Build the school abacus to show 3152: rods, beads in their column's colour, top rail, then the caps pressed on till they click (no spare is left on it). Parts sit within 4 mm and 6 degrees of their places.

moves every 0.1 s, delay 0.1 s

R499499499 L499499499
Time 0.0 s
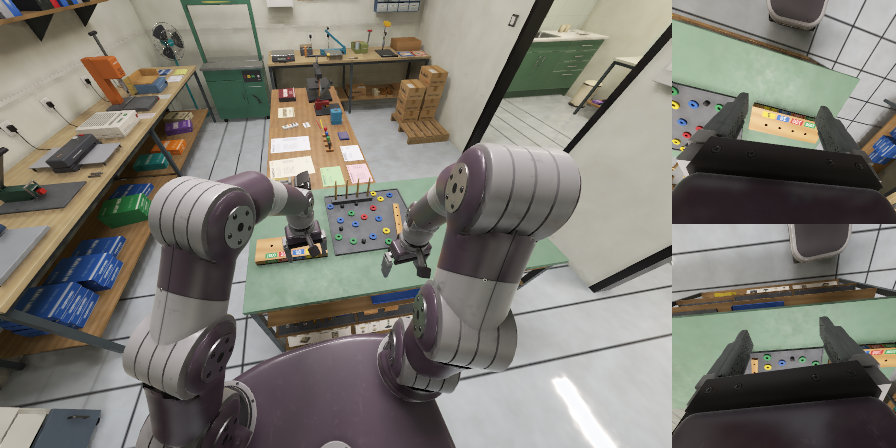C549 R546651334500600499403499475094e539538293 L476651347500600500403500475094e459550295 E485549

B500499502
B499497508
R500499498 L500499498 B498494517
B497491526
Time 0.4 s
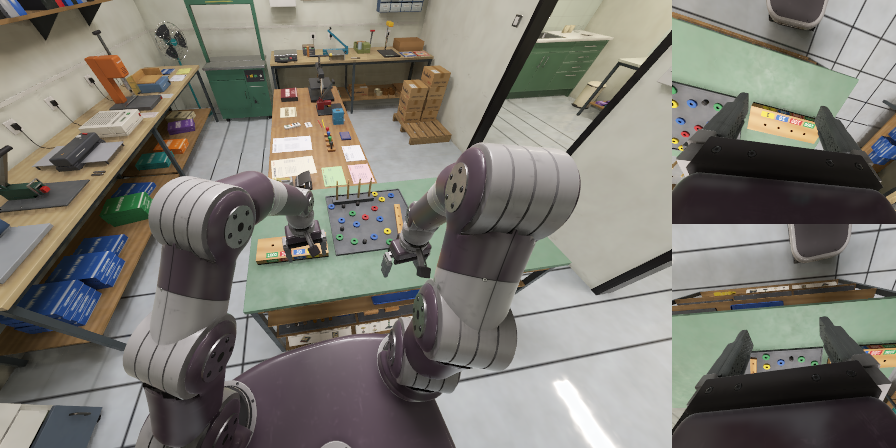C549 R546651334500600499403499475094e539538292 L476651347500600500403500475094e459550295 E485549

B497488534
B496485541
B495482549
B495479556
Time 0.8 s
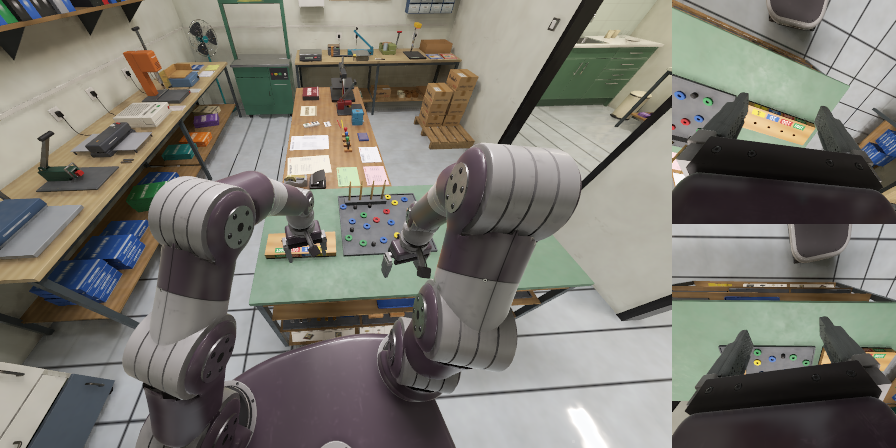C549 R546651334500600499403499475094e539538292 L476651347500600500403500475094e459550296 E485549

B495477563
B494475569
B494473573
B494471577
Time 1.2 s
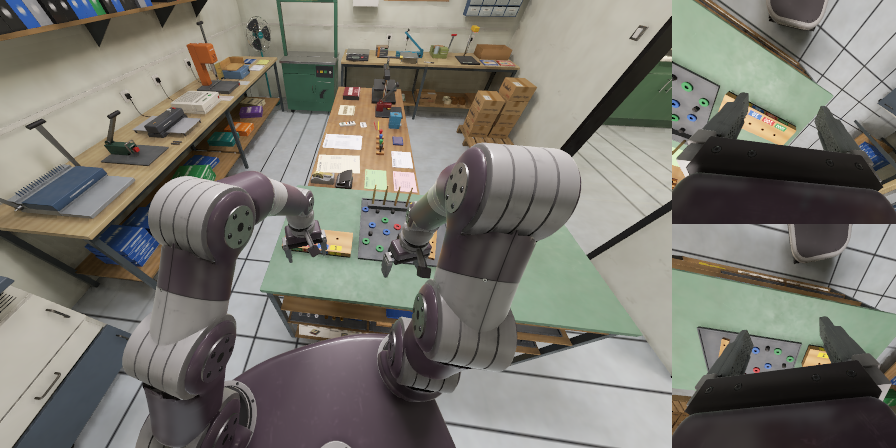C549 R546651334500600499403499475094e539538291 L476651347500600500403500475094e459550296 E485549

B493470581
B493469583
B493469585
B493469585
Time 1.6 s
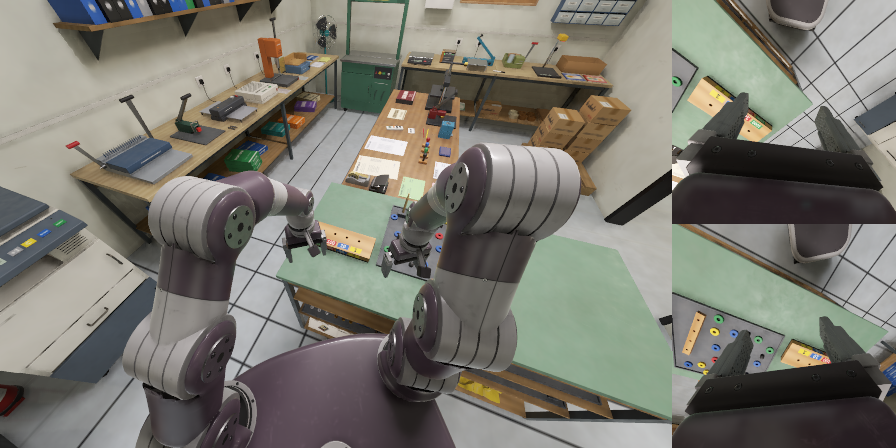C549 R546651334500600499403499475094e539538291 L476651347500600500403500475094e459550296 E485549

B493469585
B493469584
B493470583
B494471580
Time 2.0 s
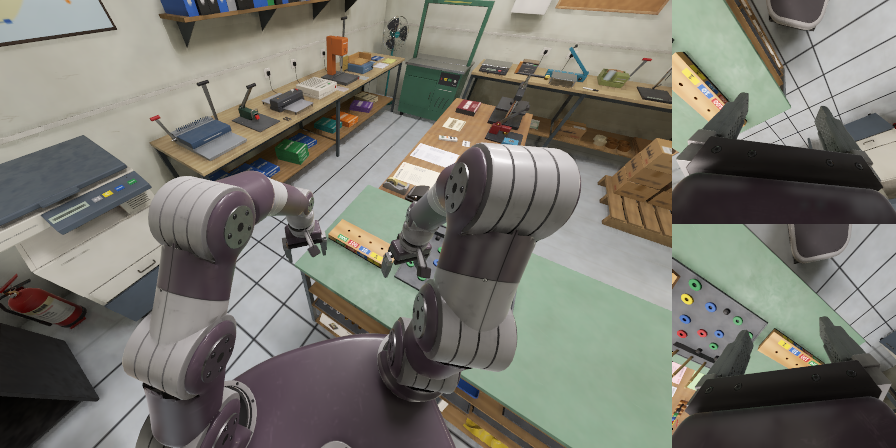C549 R546651334500600499403499475094e539538291 L476651347500600500403500475094e459550296 E485549

B494472575
B494474570
B494476566
B495478560
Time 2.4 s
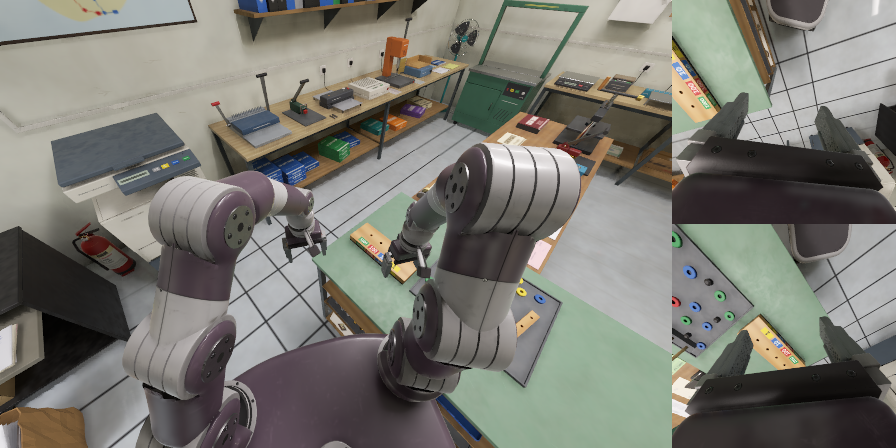C549 R546651334500600499403499475094e539538292 L475651347500600500403500475094e458550296 E485549

B495480553
B496483546
B496486538
B497490530
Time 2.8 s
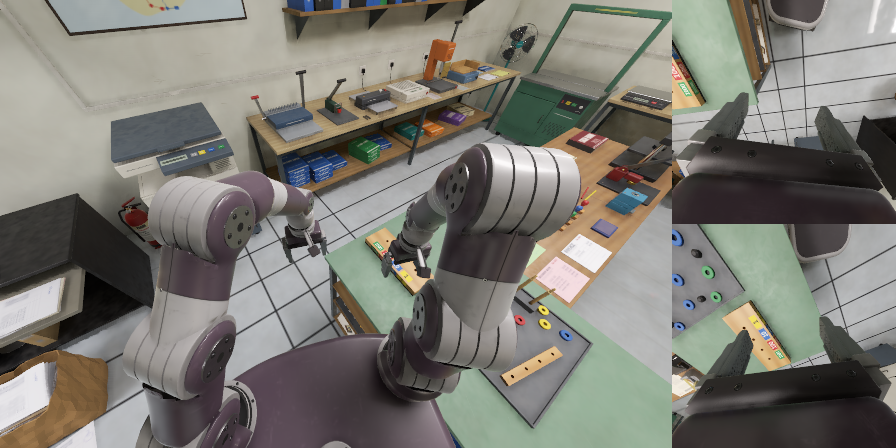C549 R545651334500600499403499475094e538538292 L475651347500600500403500475094e458550296 E485549

B498493521
B499495513
hold
hold
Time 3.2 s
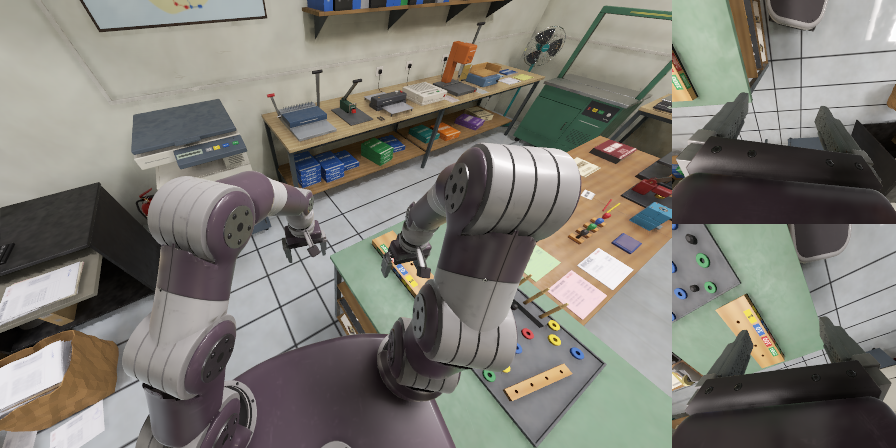C549 R546651334500600499403499475094e539538292 L475651347500600500403500475094e459550295 E485549

hold
hold
R499500498 L499500498
R499505498e500506500 L499505498e500506500
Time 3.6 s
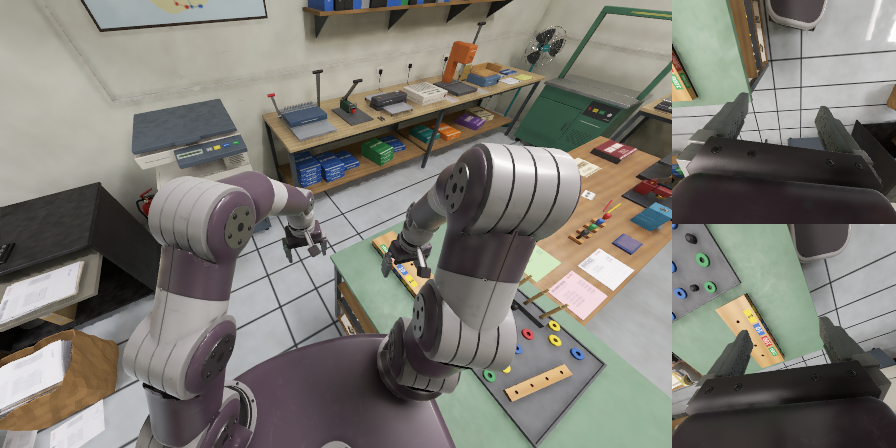C549 R546651334500600499403499475094e539538293 L476651347500600500403500475094e459550295 E485549

R500513499e500514500 L500513499e500514500
R500520499e500521501 L500521499e500521501
R499525499e501523504 L499525499e501523502
R499524499e500522503 L499524499e500523502
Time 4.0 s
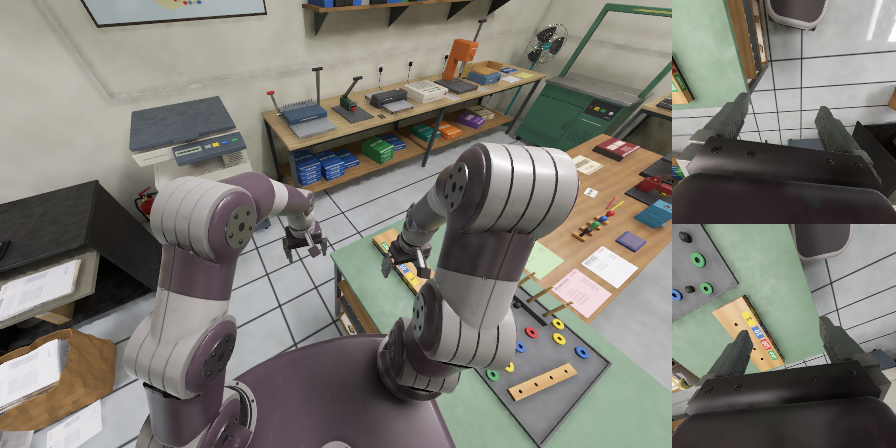C549 R546652333500600499403499476094e539537293 L476652347500600500403500475094e459549295 E485549

R499521499e500521500 L499521499e500522500
R500520498e500522499 L500521498e500522500
R500520498e500522499 L500520498e500521500
R499515499e499520496 L499515499e499519498
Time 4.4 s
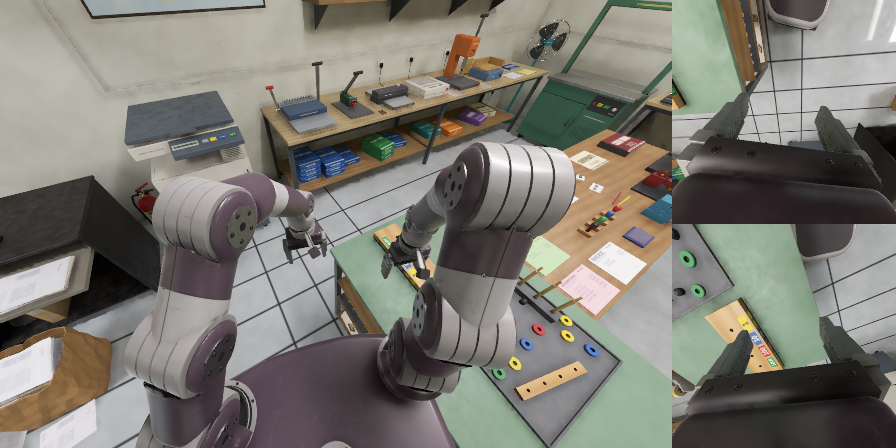C549 R546653333500600499403499475094e539537294 L476652346500600500403500475094e459550296 E485549

R499508499e499513495 L499508499e499513497
hold
hold
hold
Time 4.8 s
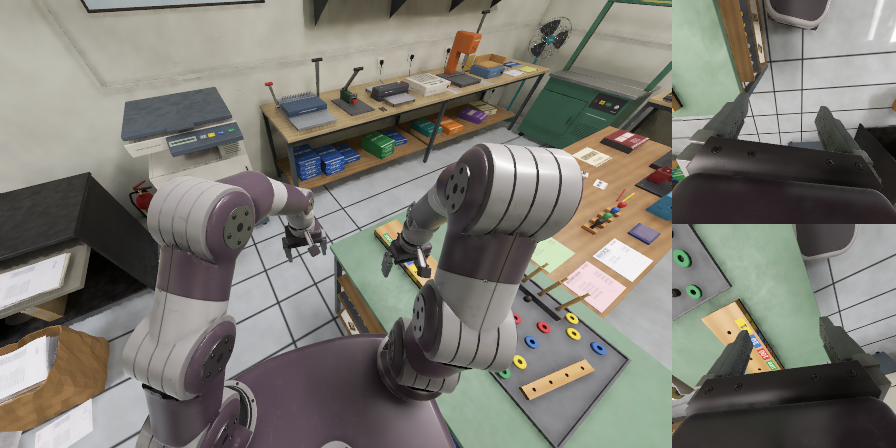C549 R546651333500600499403499475094e539538292 L476650347500600500403500475094e459550295 E485549

hold
hold
E487500
E460501
E425501
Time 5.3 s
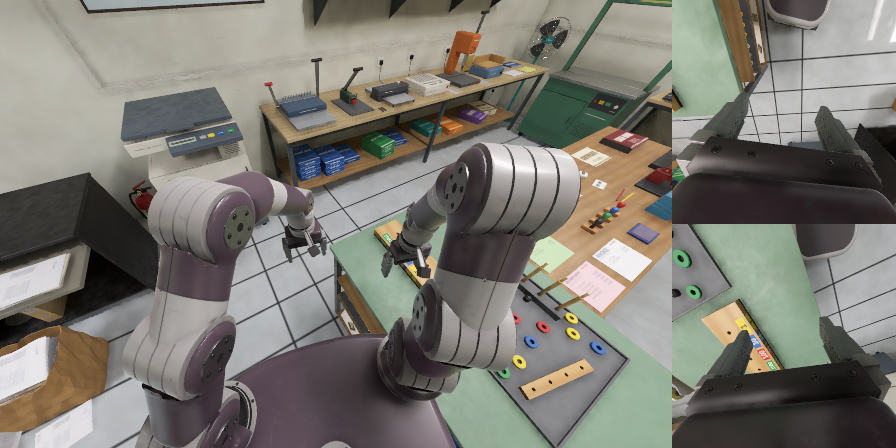C549 R545651334500600499403499475094e538538293 L475651346500600500403500474094e458550295 E485549

E393501
E372501
E367502
E378502
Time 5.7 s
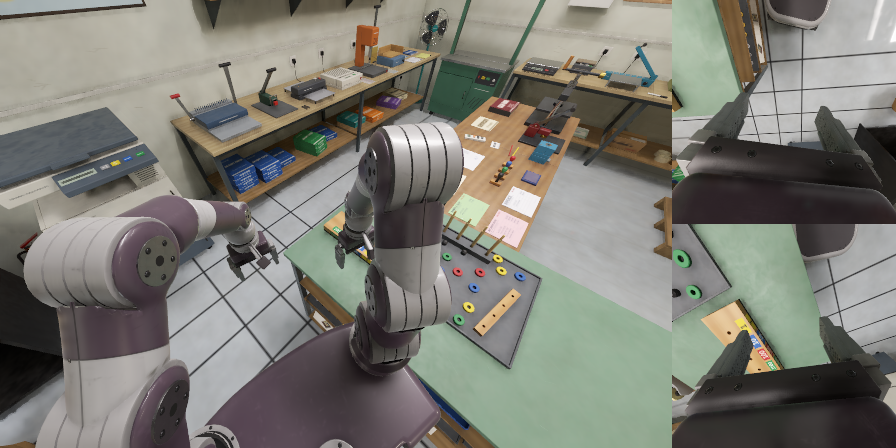C550 R503651344500600499419499441094e513538304 L433651330500600500420500440094e437550276 E463550

E404502
E440501
hold
hold
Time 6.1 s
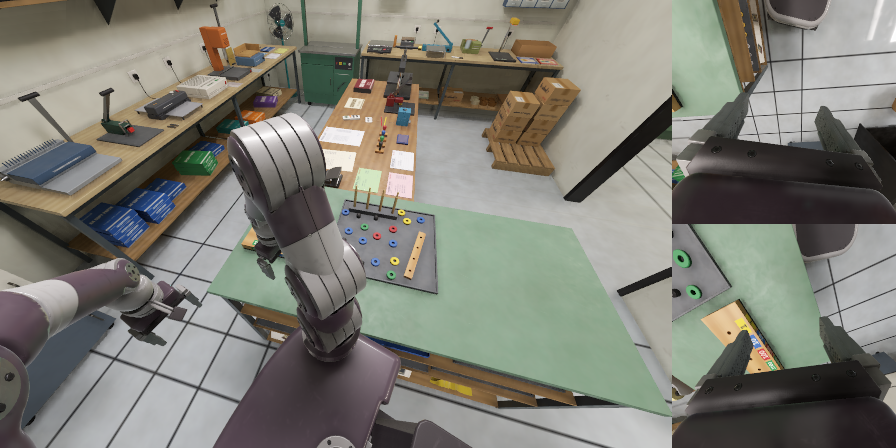C550 R454651336500600499453499412094e479538303 L397650292500600500454500411094e424550245 E437550

hold
hold
hold
hold
R504500505501503500500
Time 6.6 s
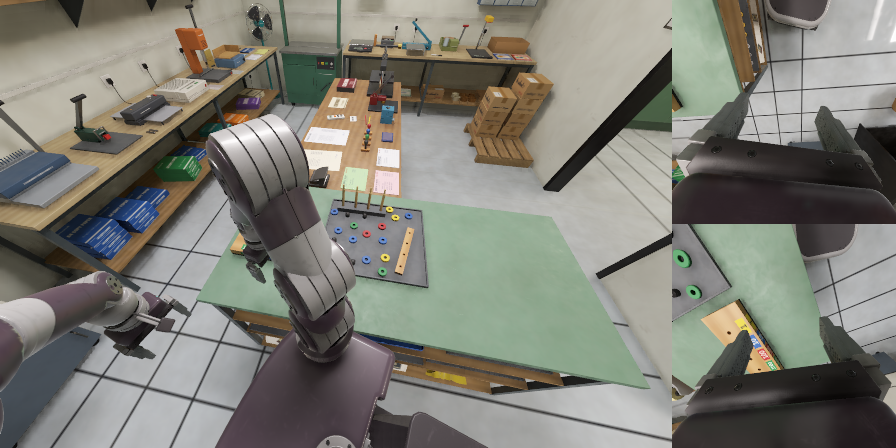C550 R450651334500600499457499410094e477538302 L394650288500600500457500410094e423550242 E435550

R508502512503507499493 L500499498
R513505520504511498500 L499499498
R516507527506515498493 L499499498500499500500
R518508531507517498500 L498499498
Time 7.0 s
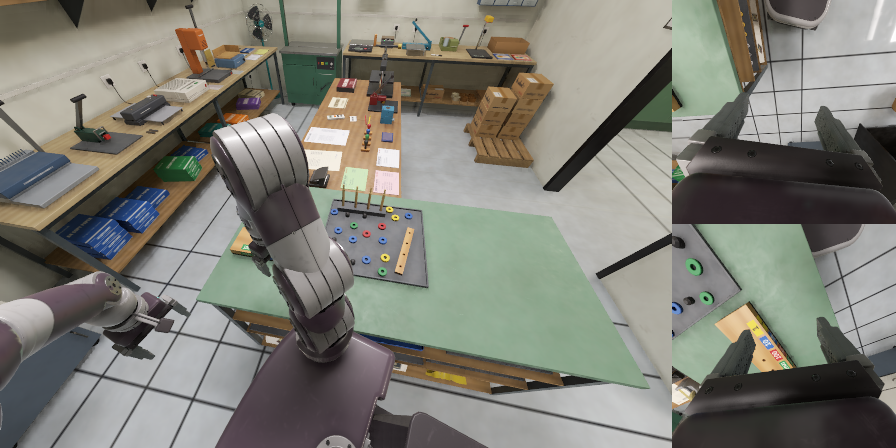C550 R453653340502600503446503416082e476538305 L394650288500600500457500410094e423550242 E435550

R519507532508518498495 L498499497500499500500
R519507532508517498500 L497499496500499500500
R519507532508517499495 L497499496
R519508532508518499500 L496499496500499500500
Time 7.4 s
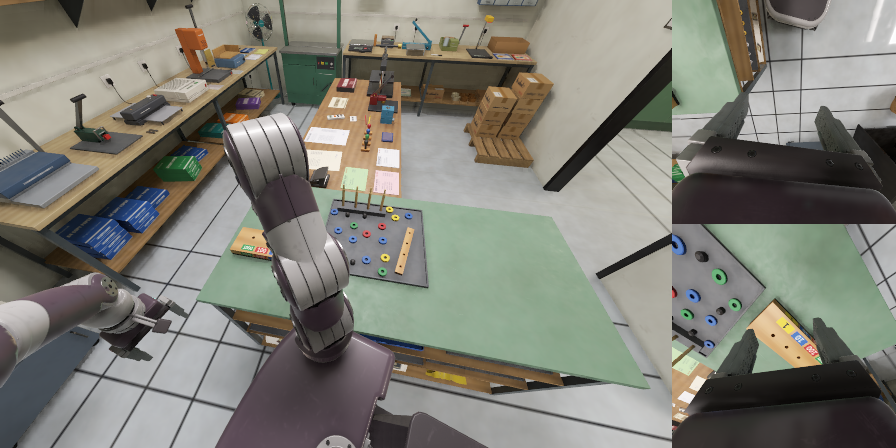C550 R461657354506599511427512432072e476541312 L393650287500600500459500409094e423550242 E435550

R519508533509518500495 L496499495500498500500
R519508533509517500500 L496500495
R519507532509517500495 L496500495500498500500
R519507532510517500500 L496499495
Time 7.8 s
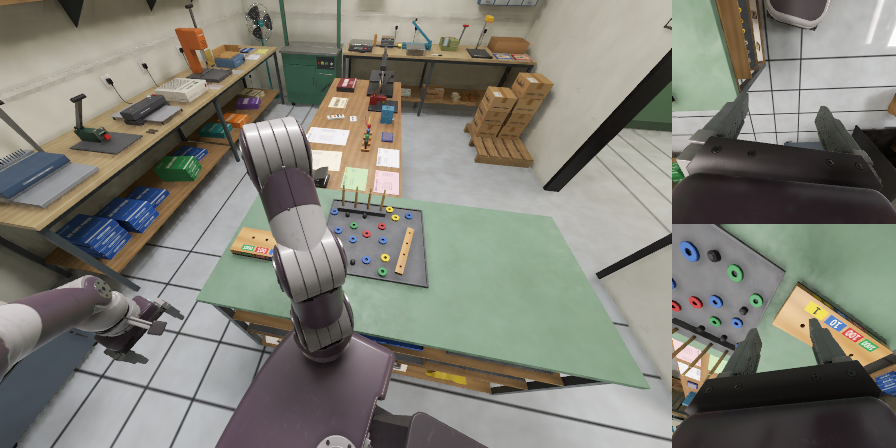C550 R468661368510598519413518455062e477545320 L391650286500600500461500408094e422550241 E435550

R519507533510517501495 L496499495500498500500
R519506533510517502500 L496499495
R519507533510517502495 L496499495500498501500
R519507533510517502500 L496499495
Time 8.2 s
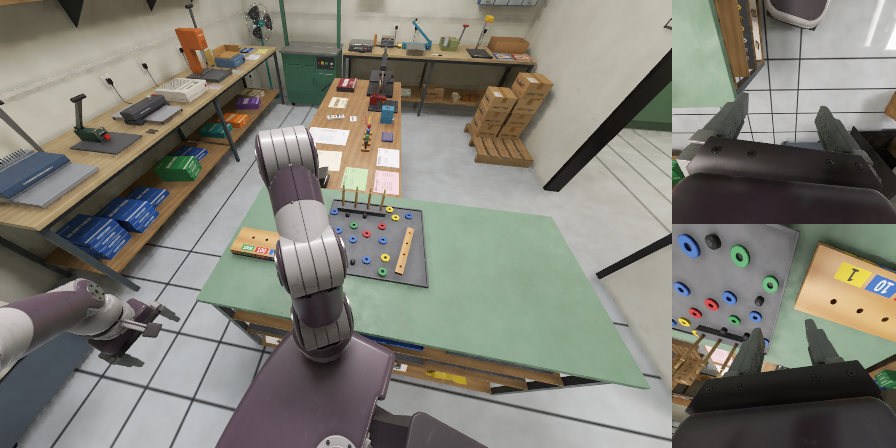C550 R476665382514595529404520480052e479551326 L389650284500600500463500407094e421550240 E435550

R519507534510516503495 L496499495500498500500
R518507534510516503500 L496499495
R519507533511516503495 L496499495500499500500
R519506533511516504500 L496499496500499500500
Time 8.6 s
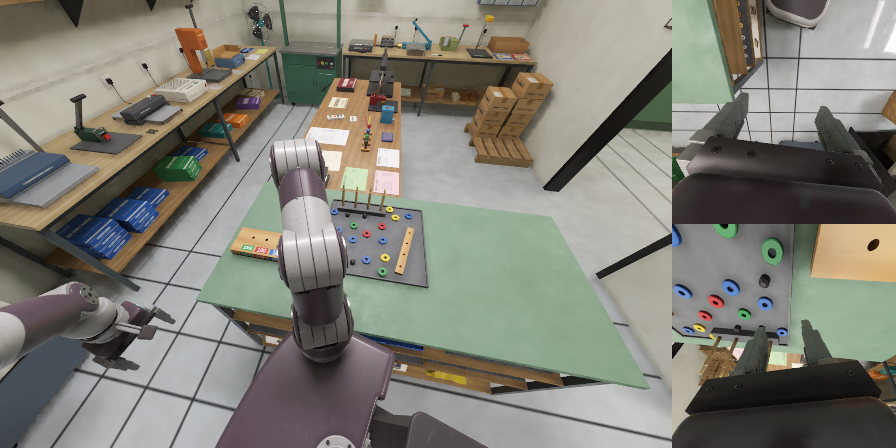C550 R484669396518591537402517506042e481559332 L387650283500600500465500406094e420550240 E435550

R519506534511516505495 L497499496500498500500
R519507535511515505500 L497500496
R519507536511515505497 L497500496
R521508540510513504500 L498499497501499500500
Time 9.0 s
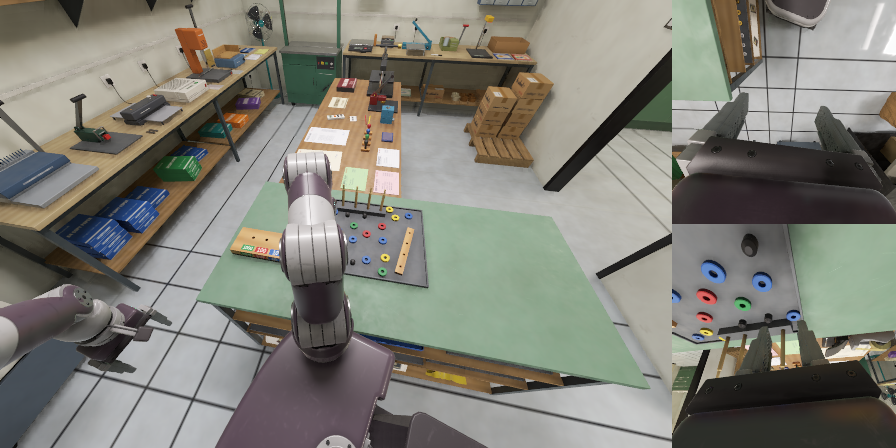C550 R492673411522587545405508530034e484569338 L385650282500600500467500406094e419550239 E435550

R522508542509511504500 L499499497
R519506535506507503500
R513503525 L500499498
R507500513
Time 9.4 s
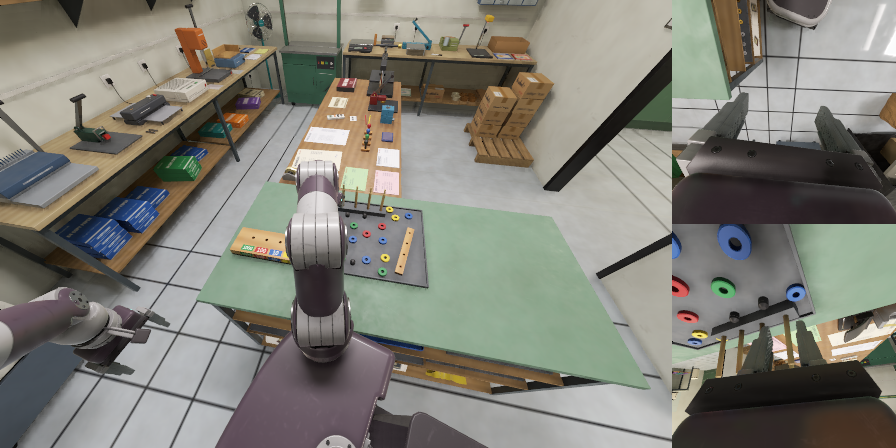C550 R499677426524584549410500543034e488579346 L385650281500600501468501405094e419550238 E435550

hold
L500499498
hold
R500499499501500500500
